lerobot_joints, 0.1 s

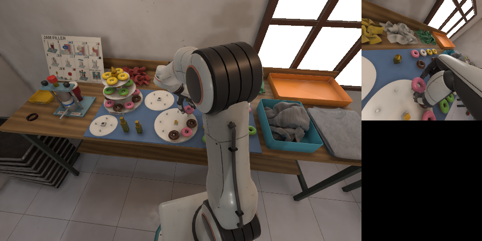R joints -8 20 108 -63 67 91, 616 -53 87, -2 0 -100, 27 -96 -1, 32, tips 21 29 176, 22 103 178, 9 62 97, -14 59 87, -30 57 78. Torso joints 463. Base. Camera 17 139 726, 63 -15 -76, -23 -97 0
{"j1.pos": -7.8, "j2.pos": 20.3, "j3.pos": 107.6, "j4.pos": -63.2, "j5.pos": 66.5, "j6.pos": 91.0, "grip.pos": 23, "thumb_x.pos": 21.3, "thumb_y.pos": 29.4, "thumb_z.pos": 176.2, "index_x.pos": 21.7, "index_y.pos": 102.6, "index_z.pos": 177.9, "middle_x.pos": 9.0, "middle_y.pos": 61.8, "middle_z.pos": 97.1, "ring_x.pos": -13.8, "ring_y.pos": 58.5, "ring_z.pos": 86.5, "little_x.pos": -30.5, "little_y.pos": 56.6, "little_z.pos": 78.2, "t1.pos": 463.0, "forward.pos": 0.0, "left.pos": 0.0, "turn_left.pos": 0.0}

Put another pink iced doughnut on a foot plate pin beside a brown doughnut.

{"j1.pos": -7.9, "j2.pos": 20.6, "j3.pos": 107.6, "j4.pos": -62.9, "j5.pos": 66.1, "j6.pos": 91.4, "grip.pos": 12, "thumb_x.pos": 21.7, "thumb_y.pos": 33.3, "thumb_z.pos": 175.6, "index_x.pos": 21.4, "index_y.pos": 99.9, "index_z.pos": 178.0, "middle_x.pos": 8.9, "middle_y.pos": 61.8, "middle_z.pos": 97.7, "ring_x.pos": -14.0, "ring_y.pos": 58.2, "ring_z.pos": 86.8, "little_x.pos": -30.1, "little_y.pos": 56.6, "little_z.pos": 77.9, "t1.pos": 463.0, "forward.pos": 0.0, "left.pos": 0.2, "turn_left.pos": 0.0}
